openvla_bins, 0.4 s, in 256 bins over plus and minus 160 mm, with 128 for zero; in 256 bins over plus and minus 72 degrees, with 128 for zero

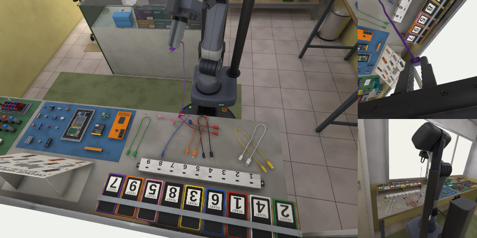R -15 -231 582, -26 89 37, 61 45 -65, 15. Base. Camera 908, -8 -54 -84

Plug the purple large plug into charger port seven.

128 128 128 128 128 128 1 128 128 128
